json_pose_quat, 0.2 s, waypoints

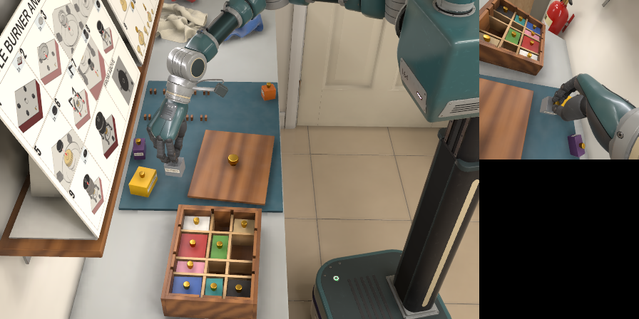R 623 -97 105, 1 2 -100, 62 79 2, 4, tips 15 38 124, 23 55 125, 7 59 126, -10 40 61, -20 38 56. Base. Camera 647 894 1043, -13 -70 -70, -98 19 0
{"arm": {"position": [0.623, -0.097, 0.105], "rotation": [0.004, 0.326, 0.945, 0.011], "gripper": 0.004, "thumb": [0.015, 0.038, 0.124], "index": [0.023, 0.055, 0.125], "middle": [0.007, 0.059, 0.126], "ring": [-0.010, 0.040, 0.061], "little": [-0.020, 0.038, 0.056]}, "base": [0.000, 0.000, 0.000]}

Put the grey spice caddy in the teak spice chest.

{"arm": {"position": [0.614, -0.076, 0.118], "rotation": [0.004, 0.408, 0.913, 0.011], "gripper": 0.000, "thumb": [0.016, 0.047, 0.121], "index": [0.022, 0.051, 0.124], "middle": [0.006, 0.053, 0.122], "little": [-0.019, 0.038, 0.057]}, "base": [0.000, 0.000, 0.001]}
